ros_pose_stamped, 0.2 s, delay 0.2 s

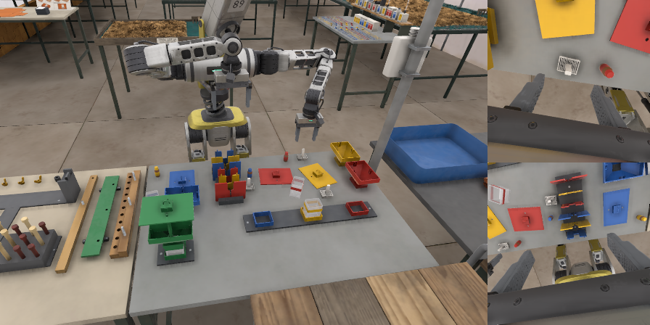R 342 -5 1174, 0 0 -100, 0 -100 0, 110. L 243 367 921, 0 0 -100, -13 -99 0, 70. Base. Camera 1273 -194 1651, -76 20 -61, 23 97 3
right_pose: {position: {x: 0.3421, y: -0.0047, z: 1.1741}, orientation: {x: 1.000, y: -0.001, z: 0.001, w: 0.000}}
right_gripper: {position: 0.1100}
left_pose: {position: {x: 0.2430, y: 0.3671, z: 0.9210}, orientation: {x: -0.998, y: 0.065, z: 0.001, w: 0.000}}
left_gripper: {position: 0.0703}
base: {forward: 0.0000, left: 0.0000, turn_left: 0.000}

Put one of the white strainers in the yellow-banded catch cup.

left_pose: {position: {x: 0.2423, y: 0.3690, z: 0.8859}, orientation: {x: -0.998, y: 0.065, z: -0.001, w: -0.003}}
left_gripper: {position: 0.0275}
